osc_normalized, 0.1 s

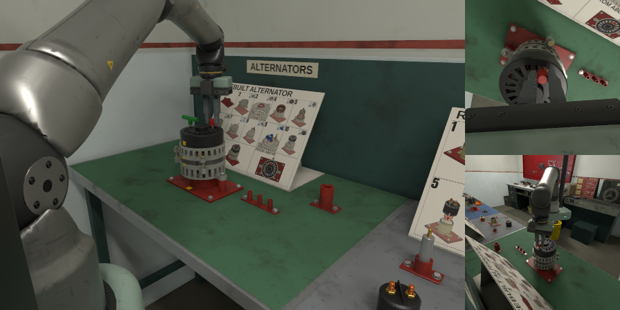R 634 -346 195, 0 0 -100, -56 -83 0, 16. Base. Camera -272 -118 404, 90 -29 -32, -31 -95 -1

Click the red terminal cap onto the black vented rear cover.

[0.000, 0.001, -0.011, 0.000, 0.000, 0.000, 1.00, 0.000, 0.000, 0.000]
